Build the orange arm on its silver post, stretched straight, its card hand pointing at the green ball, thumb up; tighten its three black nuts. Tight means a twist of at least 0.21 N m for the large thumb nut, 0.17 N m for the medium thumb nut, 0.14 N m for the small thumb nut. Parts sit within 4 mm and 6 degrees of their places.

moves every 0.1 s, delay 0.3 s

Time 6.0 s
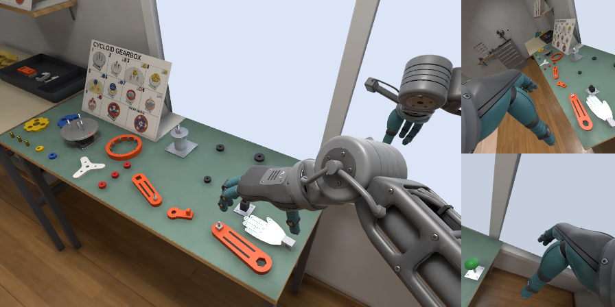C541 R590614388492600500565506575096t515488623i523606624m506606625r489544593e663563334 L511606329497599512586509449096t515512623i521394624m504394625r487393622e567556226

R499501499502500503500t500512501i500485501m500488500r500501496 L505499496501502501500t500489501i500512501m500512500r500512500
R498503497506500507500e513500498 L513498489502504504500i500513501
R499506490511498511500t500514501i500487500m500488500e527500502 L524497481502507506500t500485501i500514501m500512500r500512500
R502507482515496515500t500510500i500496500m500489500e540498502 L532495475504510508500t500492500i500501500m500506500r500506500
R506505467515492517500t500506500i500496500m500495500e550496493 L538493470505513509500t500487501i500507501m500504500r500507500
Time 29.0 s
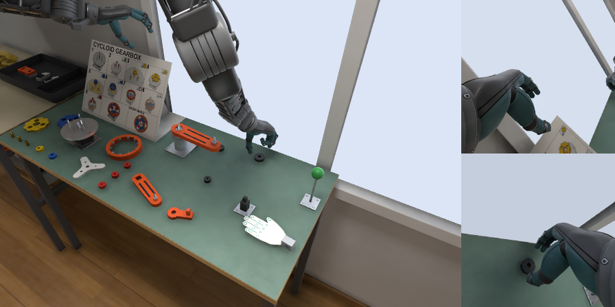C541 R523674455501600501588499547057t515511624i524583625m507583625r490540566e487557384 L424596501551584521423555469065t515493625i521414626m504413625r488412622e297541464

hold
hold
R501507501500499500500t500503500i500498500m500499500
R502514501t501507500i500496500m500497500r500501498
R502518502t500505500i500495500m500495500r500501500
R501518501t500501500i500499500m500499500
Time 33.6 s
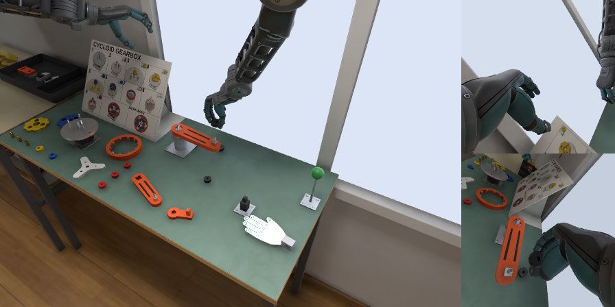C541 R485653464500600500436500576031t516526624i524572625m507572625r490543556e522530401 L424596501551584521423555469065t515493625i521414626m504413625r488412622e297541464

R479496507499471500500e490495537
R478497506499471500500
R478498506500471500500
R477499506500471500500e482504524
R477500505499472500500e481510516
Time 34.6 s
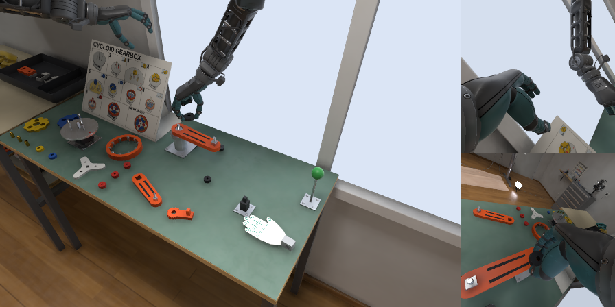C541 R462651469500600500402500482031t516526624i524572625m507572625r490543556e511528433 L424596501551584521423555469065t515493625i521414626m504413625r488412622e297541464

R487509503500483500500e476515507
R491510502500488500500e479514503
R495508501500493500500
R498504500
hold
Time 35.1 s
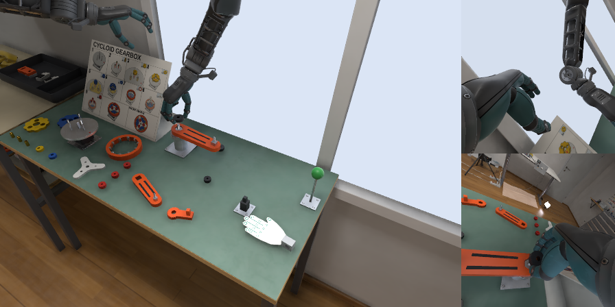C541 R453654471500600500417500444031t516526624i524572625m507572625r490543556e497535440 L424596501551584521423555469065t515493625i521414626m504413625r488412622e297541464

hold
R500500500
R501501500
R502502499
R501502499e499504496
R500502499e499505495
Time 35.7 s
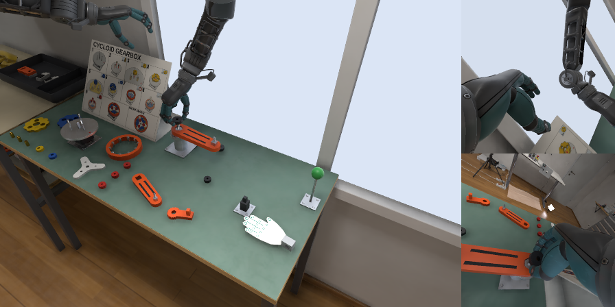C541 R452656472500600500419500441031t516526624i524572625m507572625r490543556e493537441 L424596501551584521423555469065t515493625i521414626m504413625r488412622e297541464

R500503499e498505496
R500504500e496504498
R500504500e495504499
R500504501e495504500
R500504500
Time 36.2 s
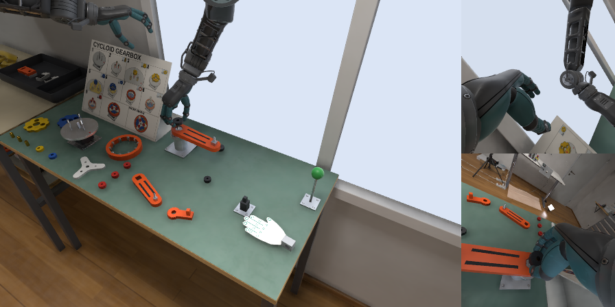C541 R453657471500600500419500441031t516526624i524572625m507572625r490543556e493539439 L424596501551584521423555469065t515493625i521414626m504413625r488412622e297541464

hold
hold
hold
R500502500t502514497i499493499m500492498
R500505500t502515497
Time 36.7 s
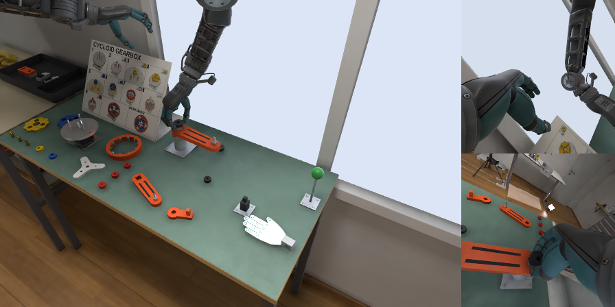C541 R453659471500600500419500441031t516526624i524572625m507572625r490543556e491541439 L424596501551584521423555469065t515493625i521414626m504413625r488412622e297541464

R499505500500500499500t502515496i498492499
R499504499500503499500t501516496m499491498
R500502499500520499500
R500501499500540500500
R500501499500550500500
R500500500500552500500
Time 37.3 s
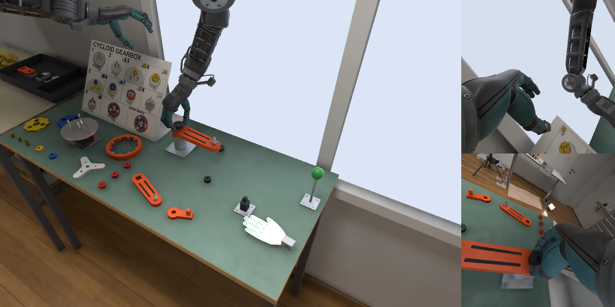C541 R453661471500600500419500442031t517526624i523571625m507572625r490543556e489542438 L424596501551584521423555469065t515493625i521414626m504413625r488412622e297541464

R500500500501552500500
R500500500501552501500
R500500500501552501500t499516495m500492497
R499500501501551500500
R500500501501551500500e502496505
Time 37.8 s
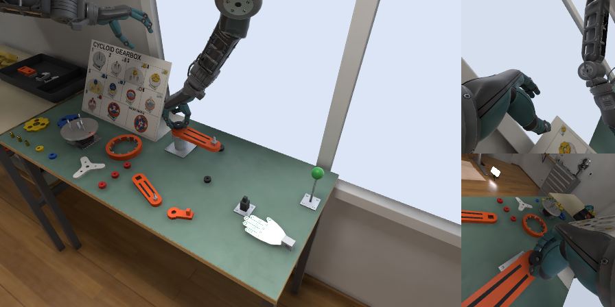C541 R453661471501600499401501511030t516526624i523571625m506572625r490543556e504541424 L424596501551584521423555469065t515493625i521414626m504413625r488412622e297541464

R501500501501551500500
R501500501500551499500m500494498
R501500501500551499500
R502500501500551499500e480523481
R502500500500548499500t501512497i500495499m500495499
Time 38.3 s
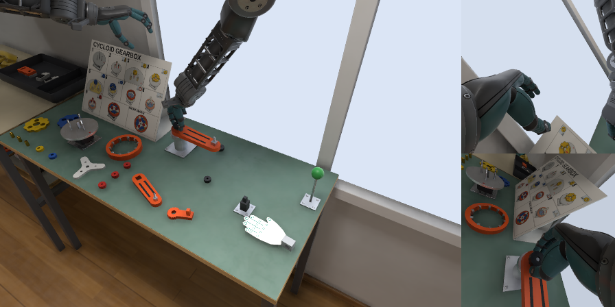C541 R452661470499600500458500591030t515525624i523571625m506571625r490543556e508540421 L424596501551584521423555469065t515493625i521414626m504413625r488412622e297541464

R502499500500533499500t500504500i500498500m500498500
R502500500500516499500t500499500i500501500m500501500
Rt500497500i499502500m500502500
hold
Rm500501500
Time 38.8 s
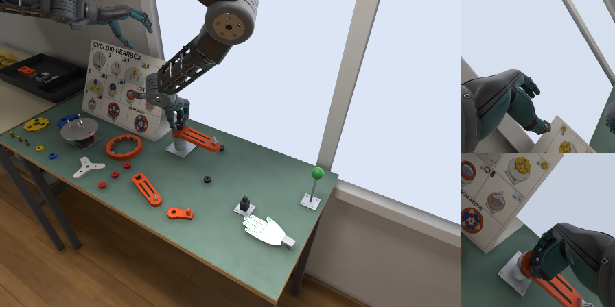C541 R452661471498600500538501592031t515525624i524571626m506572625r490543556e499550412 L424596501551584521422555469065t515493625i521414626m504413625r488412622e297541465

Rm500499500
hold
hold
R499499500500479500500e512490508
R499499501500459500500
R502499501500450500500e525476517
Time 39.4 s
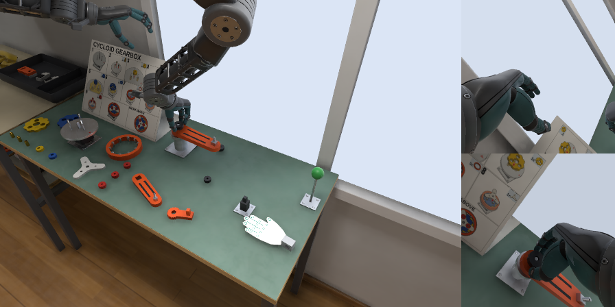C541 R452661471499600500542501591036t515522624i523573626m506573625r490543556e498550411 L424596501551584521423555469065t515493625i521414626m504413625r488412622e297541464

R499499500500449501500t499501500
R500499501500448501500t499500500e515479521
R501499500500448500500r500499502
R501499501500448500500
R501500500499448500500
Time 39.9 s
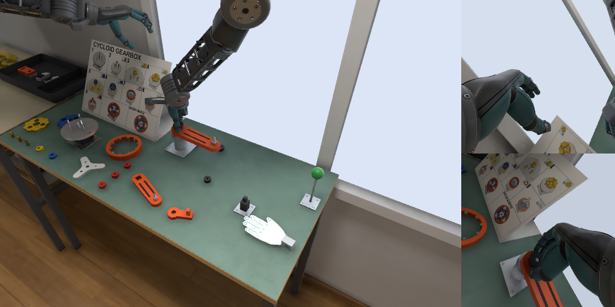C541 R452661471500600500479500598036t515522624i523573626m506573625r490543556e506542418 L424596501551584521423555469065t515493625i521414626m504413625r488412622e297541464

R501501499499448500500
R501500501499448500500
R500500500499449501500r500499502
R500499501499449500500
R500500500500448500500
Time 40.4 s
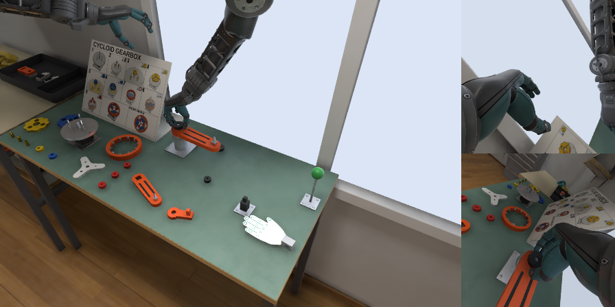C541 R453661471501600500409501541037t515521624i523573626m506573625r490542558e507540423 L424596501551584521423555469065t515493625i521414626m504413625r488412622e297541464

R500500501500451500500t500504500i501500500r500499507
R500500501499467500500t501503500i501497500m500498500r500499506
R500499501499488499500t501509499i500494499m500495499r500500503
R501500499499516499500t501514497i499491498m500492498r500500497
R501500499500538500500t501515496r500500497
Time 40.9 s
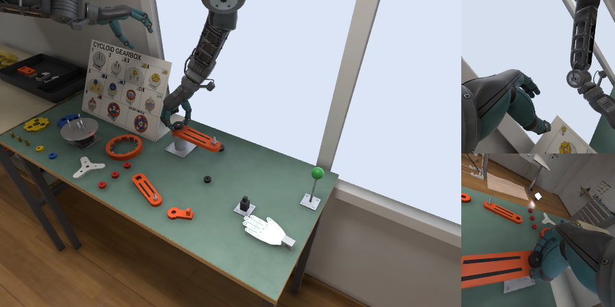C541 R453661471500600501412500453036t515522624i523573626m506573625r490541561e492541436 L424596501551584521423555469065t515493625i521414626m504413625r488412622e297541464

R500500499500549500500t502516496i499491498m500492498r500500497
R500500500500552500500r500500497
R499500500500552500500
R499500499501552500500r500500497
R499500500501552500500r500501497
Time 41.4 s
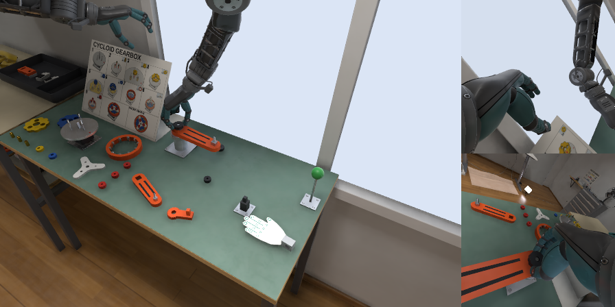C541 R453661471501600500401501483031t514525624i524571625m506571625r490541562e498541431 L424596501551584521423555469065t515493625i521414626m504413625r488412622e297541464

R498499500501552501500
R498499500501552501500e502498500
R498500500501552500500t503516496r500501499e496510486
R498500500500552499500
R498500500500551500500
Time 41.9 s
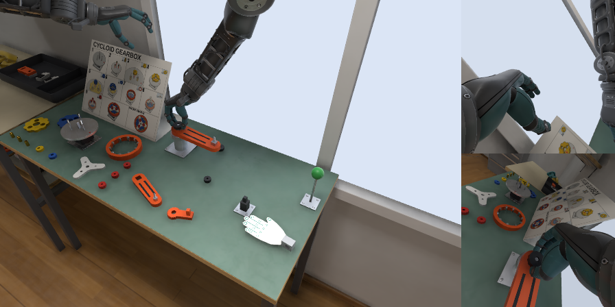C541 R452661471500600499427501569030t514525624i524571625m506570625r490541557e508538423 L424596501551584521423555469065t515493625i521414626m504413625r488412622e297541464

R498500500500551500500e478523480
R498500500500549500500t502513497i499494499m500495498r500501499
R498500500500533499500t501504499i500498499m500498499r500500499
Rt500499500i500501500m500501500r500499500
R499500501501485500500t501497500i500502500m500502500r500499501e509493506
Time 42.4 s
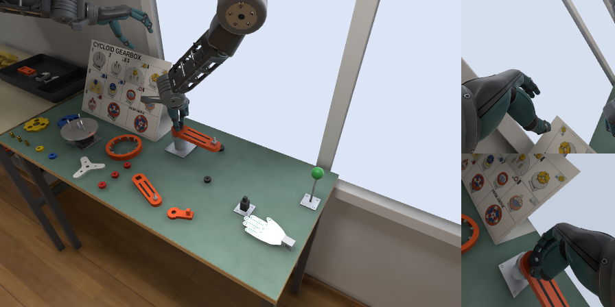C541 R452661471499600499511501599030t514525624i524570625m506570625r490542557e503546414 L424596501551584521423555469065t515493625i521414626m504413625r488412622e297541464

R499500501501462500500i500502500r500500501
R501499500500451500500e525477517
R501500499499449500500t500499500i499500500
R502500501500448500500i500499500
R502500500500448501500
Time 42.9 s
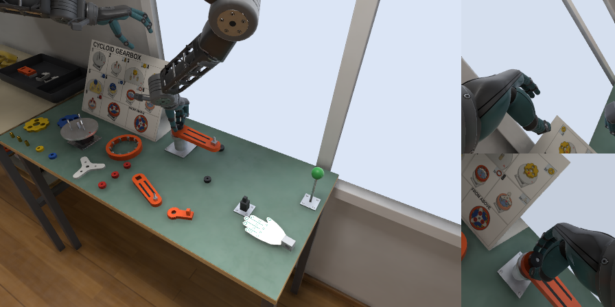C541 R452661471500600500524500597035t514522624i524572625m506572625r490542556e502547413 L424596501551584521423555469065t515493625i521414626m504413625r488412622e297541464

R501500500499448501500
R501500501499449500500
R501500501499449500500r500499502
R501500500499449500500i500501500m500501500r500499505
R500500501499449500500r500499505
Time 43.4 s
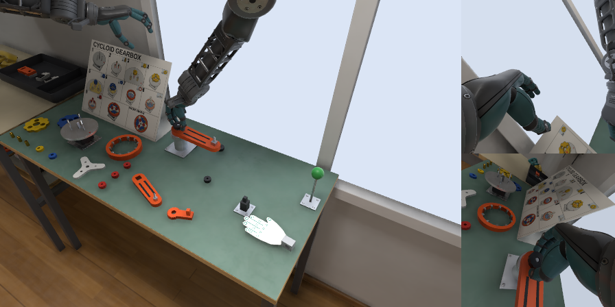C541 R452661471500600500430500571037t515521624i524572625m506572625r490542557e508539421 L424596501551584521423555469065t515493625i521414626m504413625r488412622e297541464

R500500501500448500500r500499505
R500500501500448500500
R500499501499452500500t500504500i500496500m500495500r500499504
R500499501499468500500m501500500
Rt500504500i500496500m500501500
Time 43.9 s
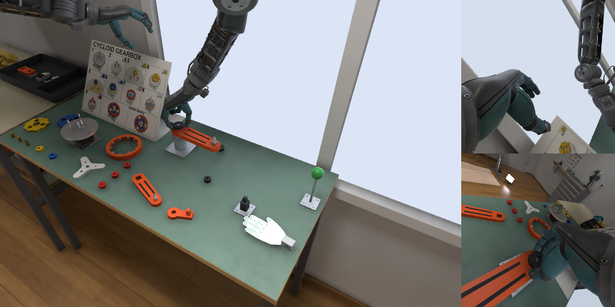C541 R453661471501600500400501496038t515521624i524573625m506573625r490541561e499540431 L424596501551584521423555469065t515493625i521414626m504413625r488412622e297541464

R501500500500515499500i499499500m500499500
R500500500500538499500t501509498i499495499m500494499r500501498
R500500499500550500500t502515496i499493498m500491497r500500497
R499500500500552501500t502515496i499492498
R500500501501552501500t502515496i499491498m499490497r500500497
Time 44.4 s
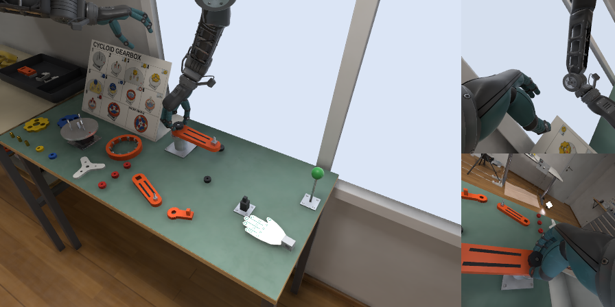C541 R452661471501600500413501450034t515523624i524571626m506573625r490540566e491541438 L424596501551584521423555469065t515493625i521414626m504413625r488412622e297541464

R499500501501552500500r500500497
R499499501501552500500t501513497i499493499m499492498
R499499501501551501500t501515497i499493499m500492498r500500497
R499499501501551501500t501516496i499493498m500492498
R499499501501551500500r500501497e497509487
